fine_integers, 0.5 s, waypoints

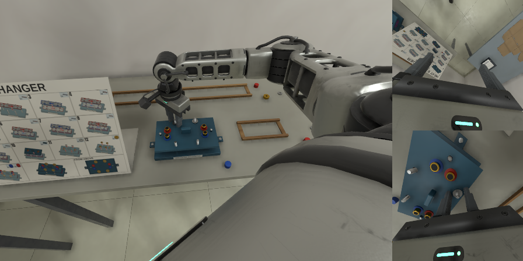R 455 -209 892, 0 0 -100, 97 25 0, 30. L 411 368 1352, 0 0 -100, 0 100 0, 110. Base. Head -36 52. Camera 101 -44 1329, 50 -36 -79, -59 -81 0
45532,-20936,89204,-19229,-24842,2,2960,41077,36792,135248,-8,31412,1,11000,0,0,0,-6300,9090

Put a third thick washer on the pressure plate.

45380,-21438,92509,-19196,-24812,-53,2960,41144,36816,135264,-4,31410,2,11000,-1,0,-7,-6247,9058
